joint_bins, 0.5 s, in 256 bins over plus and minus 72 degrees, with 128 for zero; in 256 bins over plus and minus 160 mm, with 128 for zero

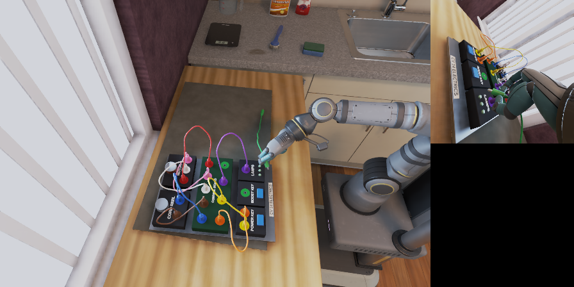R joints 11 -16 6 113 51 43 -77, 468 76 996, 39 7 -92, 67 66 34, 2, tips 15 27 90, 15 47 92, 6 38 52. Torso joints 358. Base. Camera 548 506 1623, 9 -61 -79, -99 -14 -1

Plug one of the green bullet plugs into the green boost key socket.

119 128 130 131 131 116 97 0 128 128 128 128 128 128 128 128 128 128 128 128 128
